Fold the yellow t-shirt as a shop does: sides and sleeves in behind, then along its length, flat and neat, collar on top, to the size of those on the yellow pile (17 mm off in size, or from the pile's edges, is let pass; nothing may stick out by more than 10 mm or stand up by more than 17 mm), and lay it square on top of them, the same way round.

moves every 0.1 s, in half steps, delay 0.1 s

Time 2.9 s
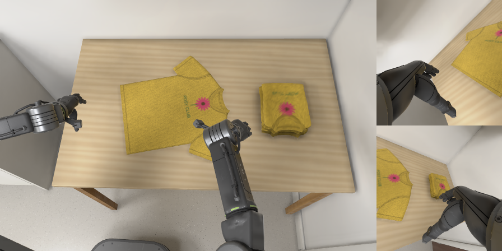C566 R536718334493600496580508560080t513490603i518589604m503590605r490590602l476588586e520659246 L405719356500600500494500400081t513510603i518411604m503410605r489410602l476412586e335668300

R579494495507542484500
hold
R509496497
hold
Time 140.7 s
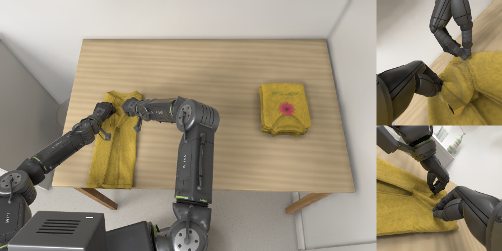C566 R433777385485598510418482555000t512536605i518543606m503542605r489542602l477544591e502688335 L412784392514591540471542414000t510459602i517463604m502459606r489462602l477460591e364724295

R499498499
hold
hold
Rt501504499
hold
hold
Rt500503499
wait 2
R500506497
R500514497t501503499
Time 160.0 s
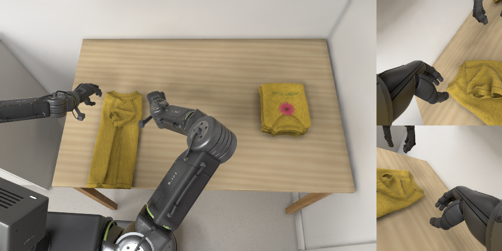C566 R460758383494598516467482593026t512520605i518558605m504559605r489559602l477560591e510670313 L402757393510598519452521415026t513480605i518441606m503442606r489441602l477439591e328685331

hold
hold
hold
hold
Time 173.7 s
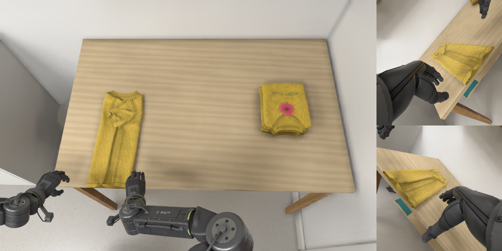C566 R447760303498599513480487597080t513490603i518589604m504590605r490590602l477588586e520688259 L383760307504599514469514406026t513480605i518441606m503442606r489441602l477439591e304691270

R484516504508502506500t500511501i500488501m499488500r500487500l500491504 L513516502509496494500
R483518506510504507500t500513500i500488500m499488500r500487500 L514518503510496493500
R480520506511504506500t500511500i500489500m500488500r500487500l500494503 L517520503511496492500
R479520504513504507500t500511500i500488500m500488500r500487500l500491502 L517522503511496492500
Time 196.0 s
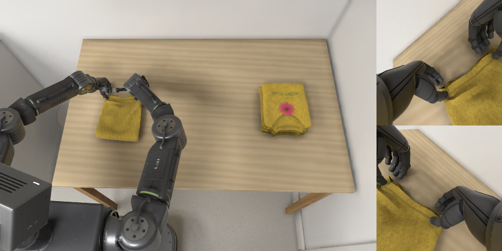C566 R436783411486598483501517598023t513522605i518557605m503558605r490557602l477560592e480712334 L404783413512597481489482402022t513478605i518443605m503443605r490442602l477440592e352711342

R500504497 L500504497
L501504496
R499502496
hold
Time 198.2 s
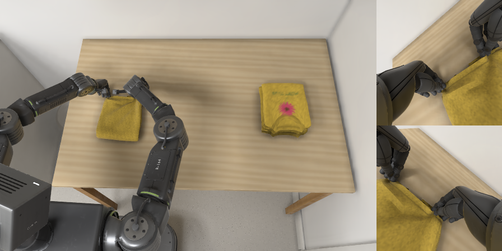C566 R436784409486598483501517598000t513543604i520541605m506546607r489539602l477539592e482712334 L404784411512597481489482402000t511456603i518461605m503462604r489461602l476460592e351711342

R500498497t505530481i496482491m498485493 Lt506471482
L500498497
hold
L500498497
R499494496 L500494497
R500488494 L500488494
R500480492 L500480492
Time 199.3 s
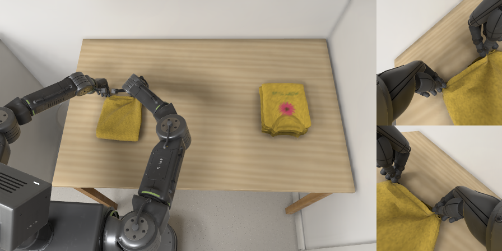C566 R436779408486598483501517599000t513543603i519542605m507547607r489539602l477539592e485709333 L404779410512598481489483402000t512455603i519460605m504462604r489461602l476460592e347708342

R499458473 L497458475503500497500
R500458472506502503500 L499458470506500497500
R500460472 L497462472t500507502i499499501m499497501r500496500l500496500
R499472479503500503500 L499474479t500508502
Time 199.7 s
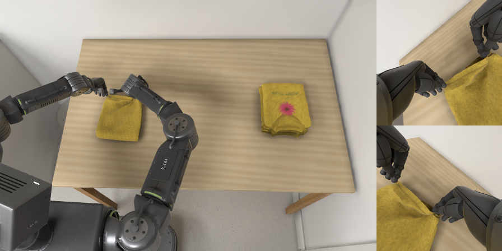C566 R436773404484598486501515599000t513543603i519542605m507547607r489538602l477539592e492705332 L404773406514598484489485402000t512455603i519460605m504462604r489461602l476460592e340704341

Lr500497500
Lt501502500i499502499m500499500
R500498497500500500500 L500498497t501501499
Lt500504500i501500500m500498500
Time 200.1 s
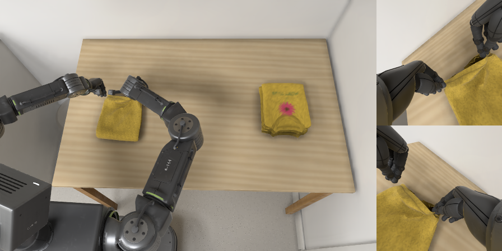C566 R435770403484598486501514599000t513543603i519542605m507547607r489538602l477539592e493705332 L404771405514598485489486402000t512456602i518459605m503461604r489458602l476456592e339703341

Lt500505501m500498501
Lt499504500
Lt499503500
R500502500 L500498500501498499500t498506500i501497501m499496501r500498500l500498500
R500508503 L500498500507500499500t498516502i502488503m499489502r499490501l499491501
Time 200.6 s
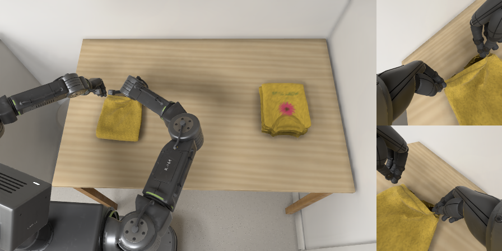C566 R435770403484598486501514599000t513543603i519542605m507547607r489538602l477539592e493705332 L404770405514598484489486402000t512457601i519460605m503461604r489458602l476456592e339703341

R500514506499500499500 L501496501511500497500t497528502i502477504m498476503r500480501l499483501
R500520508 L500496503516500499500t497531502i502477503m499478502r500479500l501480500
R501522510497500497500 L501496504517500497500t500519500i499484500m501485500
R501524510 L500496506518500499500t501508500m501493499
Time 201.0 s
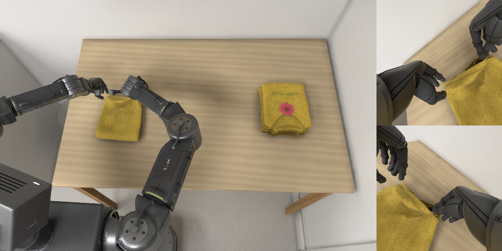C566 R436773404484598486501515599000t513543603i519542605m507547607r489538602l477539592e491707332 L404770406515598491489492401033t509484603i522438608m502439606r489437603l476437593e338704340

R501524513497500497500 L501496504518500499500i498497499l500497499
R500524511 L501496504518500499500t501500501i498500499
R500524511 L501496504517500497500i499501499
R501522510499500499500 L501496504514500497500t501499501i499500499
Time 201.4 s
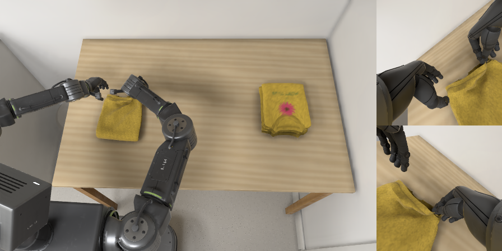C566 R436777406485598484501517599000t513543603i519542605m507547607r489538602l477539592e487709333 L404770407516599501489503401042t511488603i519434607m503434606r489434602l477433592e336705339

R500516506 L501496501511500497500m501500500
Li499500499
L501498499t501499501
hold
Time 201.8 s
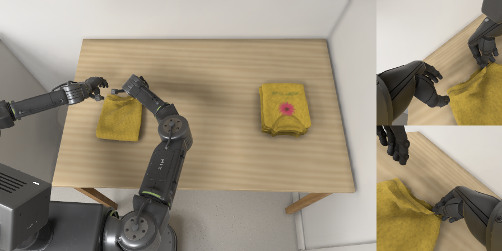C566 R436780408486598483501517598000t513543603i519542605m507547607r489538602l477539592e485711333 L405769408517598507489509401041t511488604i518434606m503434606r489434602l477433592e335706339

hold
hold
R501498499t505530482m497487493l500501500 L499498499501500501500
Rt503518491i497490495m497493495r499507501l499505501 L500498500504500501500
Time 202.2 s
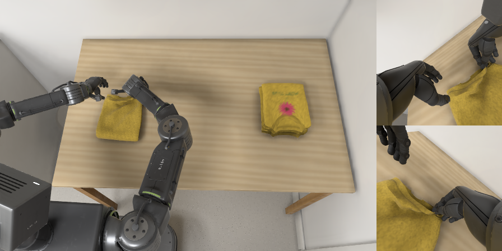C566 R436780408486598483501517599000t512544603i519541605m505546607r489538602l477540592e485711333 L405769408517598507489509401040t512487605i518434606m503434606r489434602l477433592e335706339

R500498500t501494500i499508500m498510499r499516502l497515502 L500498500506500500500
R500496500t502474502i500520501m501518499r499522501l499524500 L500500500506500500500
R500496500t504469502i500520500m500518500r500520499l501519499 L500498500506500500500
R500494500t505466501i499521499m501511500r501512499l502511499 L501498501508500500500
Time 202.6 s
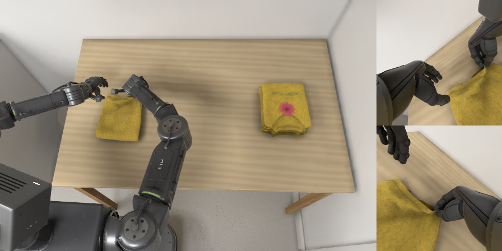C566 R436780408486598483501517599020t512526605i518558606m503561606r488560603l475561593e485711333 L405769409517598510489512401040t512487605i518434606m503434606r489434602l477432592e335707339

R500494500503498500500t501485500i499509499m500505500r501506499l502507499 L501498501508500500500
R501494499t500495500i500503500 L503498500508500500500
R501492499506500500500t499501500 L503498500510500499500
R501490499506500500500 L501498501511500500500
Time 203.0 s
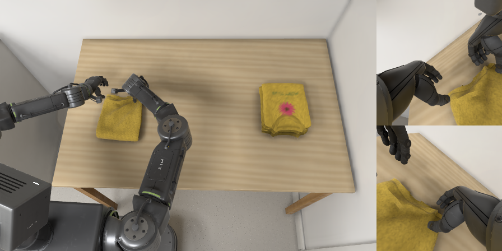C566 R436779409486598485500516599041t513512604i518566605m503566606r489566602l477568592e485710333 L405769409517597515489517402040t512487605i518434606m503434606r489434602l477432592e335708338

R501488499511500500500 L501500501511500500500
R503486497516500502500 L501498501511500500500
R503484497521500502500 L500498500510500499500
R503482494524500502500 L500498500511500497500
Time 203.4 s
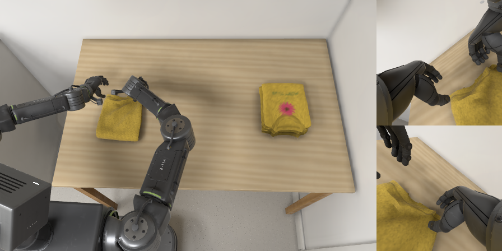C566 R436777409486599492500508600041t513512604i518566605m503566606r489566602l477568592e488710332 L405769410517596521489523403040t512487605i518434606m503434606r489434602l477432592e334710338

R503480494528500500500 L500498500513500499500
R501478493531500500500 L501498501513500499500
R503478494533500502500 L501498501513500499500
R503478494534500503500 L501500501510500499500
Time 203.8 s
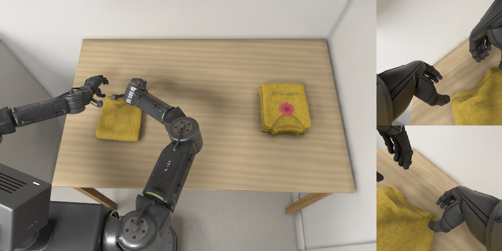C566 R437774409486599509501491600041t513512604i518566605m503566606r489566602l477568592e494710330 L405769411518594527489530405040t512487605i518434606m503434606r489434602l477432592e334712337

R501478493534498503500 L500498500510500499500
R503478492535500502500e526518483 L500498500510500499500
R501478493533500502500 L501498499510500499500
R501482493530500502500 L500498500510500499500
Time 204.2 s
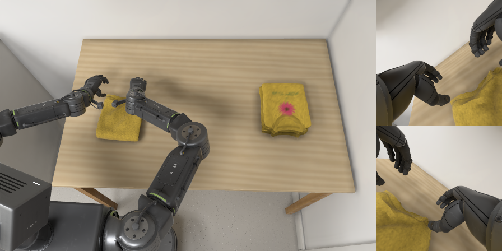C566 R437770409485595528501471596041t513512604i518566605m503566606r489566602l477568592e499712327 L405769411519593533489535407040t512487605i518434606m503434606r489434602l477432592e333714336

R501486496521500502500 L500498500
hold
hold
hold
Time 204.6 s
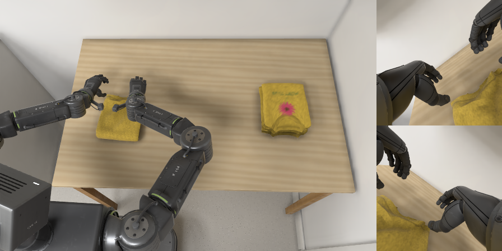C566 R437769409485592537501463593041t513512604i518566605m503566606r489566602l477568592e501715326 L406769412519592535489538408040t512487605i518434606m503434606r489434602l477432592e333715336

hold
B499500500
B492500500
B480500500
B465500501
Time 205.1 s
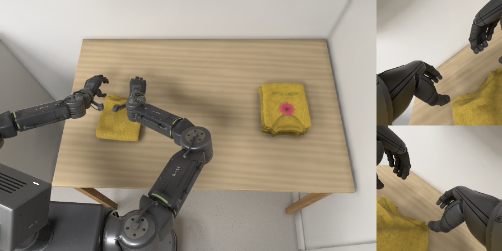C566 R437769407484592537501463593041t513512604i518566605m503566606r489566602l477568592e501715322 L405770410519592535489537408040t512487605i518434606m503434606r489434602l477432592e333715332

B453500501
B445500501
B441500501
B440499501
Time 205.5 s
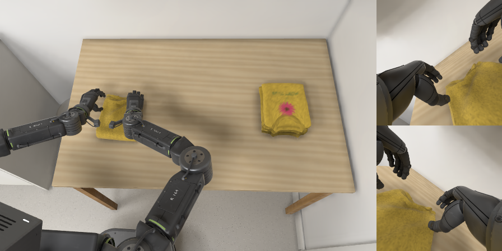C566 R435768385484591537501462593041t513512604i518566605m503566606r489566602l477568592e499715299 L403768388519591536490538408040t512487605i518434606m503434606r489434602l477432592e331715309

B445499501
B453500501
B464500501
B478500501
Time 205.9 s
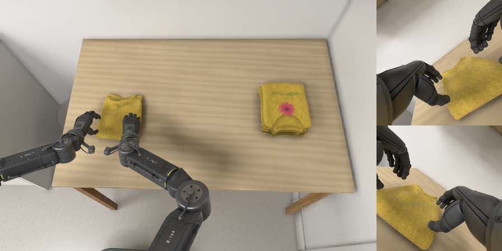C566 R434768363484591537500462593041t513512604i518566605m503566606r489566602l477568592e498715279 L402768366519591536490538408040t512487605i518434606m503434606r489434602l477432592e330715288

hold
hold
hold
hold
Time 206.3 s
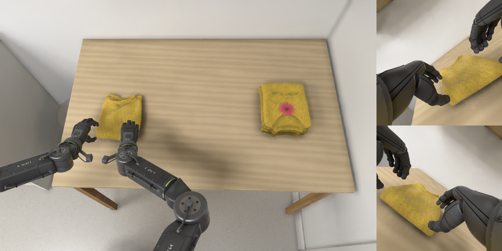C566 R433769361484592537500463593041t513512604i518566605m503566606r489566602l477568592e497715277 L401769363519592535490537408040t512487605i518434606m503434606r489434602l477432592e330715286

hold
hold
hold
hold
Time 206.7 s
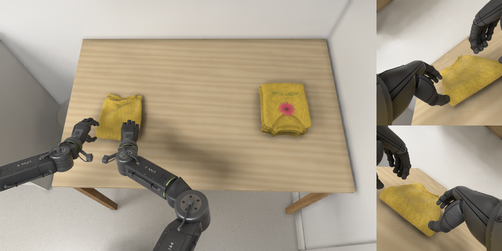C566 R433768360484592537500463593041t513512604i518566605m503566606r489566602l477568592e498715277 L401768363519591536490538408040t512487605i518434606m503434606r489434602l477432592e329715286

R501506499503500500500t500501500m500499499r500498500l500498500 L503506500503500500500t500499500i500502500m500502500r500502500l500501500
R503512497506500500500t500507500i500497500m500497499 L504510499507500499500
R506518497508500500500t500502500i500498500m500498500l500498500 L506518497510500499500
R506524497511500500500t500506500i500497500m500498500 L507522499513502499500
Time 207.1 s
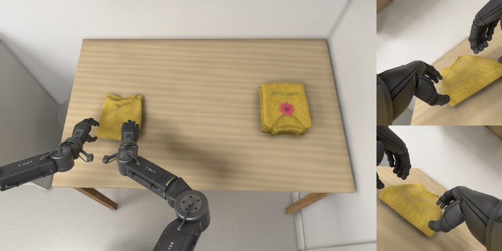C566 R433770360484591539500461592036t513516604i518565605m503564605r489564602l477566592e498717277 L402770363519591537490540409038t512486605i518436606m504436606r489435603l477433592e330717286

R507526499511502500500t500499500i500499500m500500501 L506526500513502499500
R506528500508502500500 L507526501511500497500
R503526500506500500500 L504526501507500499500
R501526501504500499500m500500499 L503526500
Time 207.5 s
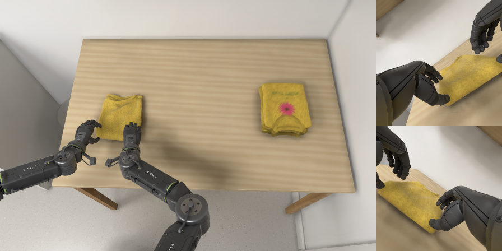C566 R435774361485589543501456590035t513516604i518563605m503564606r489564602l477566592e497721275 L403774364520588543490546411037t512486605i518436606m504436606r489435603l477433592e332722285

R501526501503500500500 L500526500503500500500
R500526500 L501524501
R501522501 L500522503
R500520500 L500520503
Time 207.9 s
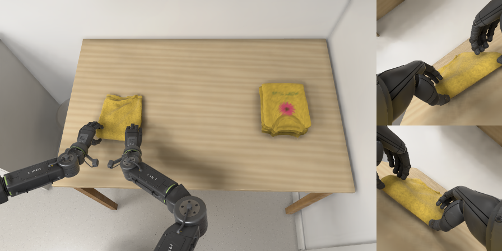C566 R435779361485588545501455589035t513515604i518563605m503564605r489564602l477566592e495724274 L403779364521587544490547412037t512486605i518436606m504436606r489435603l477433592e333725284

R500518503 L499518501
R499514501 L500516500
R500508500
hold
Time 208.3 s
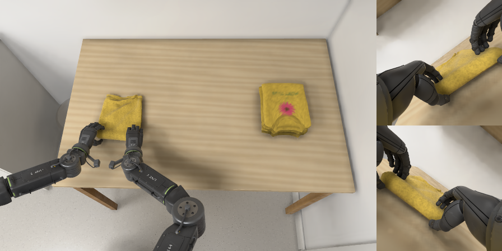C566 R435782362485588545501455589035t513515604i518563605m503564605r489564602l477566592e494726274 L403782365521587544490547412037t512486605i518436606m504436606r489435603l477433592e335727283

hold
hold
R499500499
Rt500502500i500497500m500498500r500497500l500497500 Lt500497500i500504500m500504500r500504500l500503500
Rt500505500i500495500m500496500r500494500l500495500 Lt500495500i500506500m500506500r500506500l500505500
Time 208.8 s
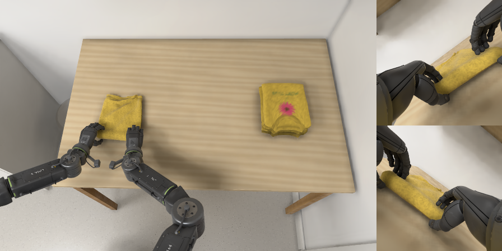C566 R435782362485588545501455589034t513516604i518562605m503563605r489563602l477565592e494726274 L403782365521587544490547412035t512484605i518437606m504437606r489436603l477434592e335727283

R499500499i500495500l500495500 L499502499t500495500i500506500m500506500r500506500l500505500
R500502497t500504500i500495500m500496500r500494500l500495500 Lt500495500i500506500m500506500r500506500l500505500
Rt500503500i500496500m500496500l500495500 L500500497t500495500l500505500
Rt500503500m500496500l500497500 Lt501487496i500507498m500504498r500507500l500508500
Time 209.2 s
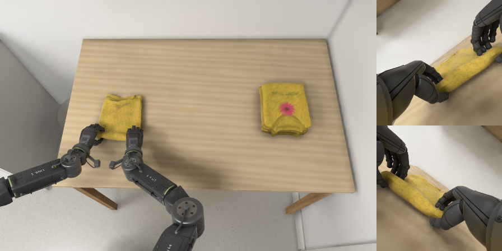C566 R435783362485588545501455589024t513520604i518556605m503558605r489556602l477558592e494727274 L403783365521587544490547412022t512479605i518444606m504444606r489444603l476441592e335727283

R501500499t500499500m500501500r500498500l500497500 L500500497t502476492i499513496m500507497r500507500l500508500
R500502500t501512497i500493498m500498499r500495500l500495500 Lt502479492m500507497
R499502499t502523492i500487496m500494498 L500500497t501490496i500507498m500504499
Rt503526490i499485495m500492498 Lt501495499i500505499r500502499l501502500
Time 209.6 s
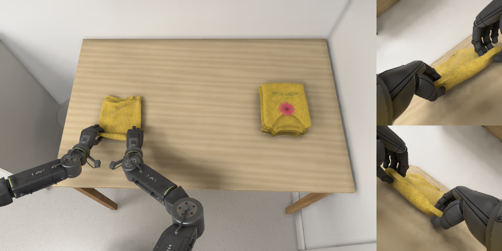C566 R435783362485588545501455589009t514531602i518550604m503555604r489552603l477553592e494727274 L403783365521587544490547412006t513467602i517449604m503448604r489450603l476449592e335727283

Rt502516494i499490497r500497499l500498500 Lt500499500i500504499m500502500
Rt501510497i499491498m500497500l500498500 Lt500500501i500503499r500502500l500502500
Rt500506498i500492498r500496500l500497500 Lt500501501i500502500r500502500l500502500
Rt500503499i500493498m501498500r500496500l500497500 Lt500501500m500501500
Rt500501500i500495499r500496500l500497500 Lt500501500r500502500
